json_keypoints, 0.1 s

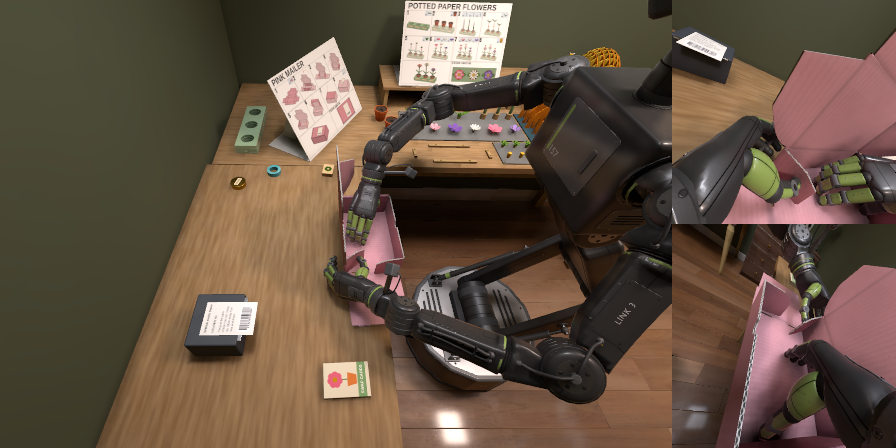R 508 -48 794, 2 3 -100, 30 95 3, 96, tips 15 -14 122, 21 106 124, 5 105 125, -12 107 122, -28 103 103. L 574 97 830, 3 -92 -40, -100 -5 5, 49, tips 15 -13 123, 21 -77 125, 4 -77 125, -13 -76 122, -28 -78 109. Base. Camera 619 548 1533, -2 -63 -77, -100 0 2
{"right": {"points": [505.4, -51.1, 914.4, 490.8, -102.9, 792.4, 525.7, 7.6, 796.5], "thumb": [14.9, -13.8, 122.4], "index": [21.2, 105.9, 124.1], "middle": [5.2, 105.1, 124.8], "ring": [-12.4, 106.8, 121.6], "little": [-27.6, 103.4, 102.7]}, "left": {"points": [570.8, 206.8, 877.6, 539.8, 94.8, 832.0, 608.6, 98.5, 828.3], "thumb": [15.2, -12.9, 123.4], "index": [21.0, -76.8, 125.3], "middle": [4.1, -77.0, 125.1], "ring": [-12.6, -76.2, 122.0], "little": [-27.8, -77.9, 109.4]}, "base": [0.0, 0.0, 0.000]}

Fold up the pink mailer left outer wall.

{"right": {"points": [505.8, -50.3, 898.4, 488.2, -106.2, 778.7, 523.6, 4.0, 778.1], "thumb": [14.8, -11.1, 123.3], "index": [21.1, 106.0, 124.4], "middle": [2.4, 106.4, 126.8], "ring": [-12.3, 107.2, 121.9], "little": [-27.8, 104.6, 101.7]}, "left": {"points": [566.9, 244.6, 882.3, 533.5, 133.6, 833.9, 607.8, 137.6, 830.8], "thumb": [15.2, -11.9, 124.4], "index": [21.0, -79.8, 125.2], "middle": [4.2, -80.1, 125.0], "ring": [-12.6, -81.5, 122.0], "little": [-27.8, -82.3, 109.2]}, "base": [0.1, 0.0, 0.000]}
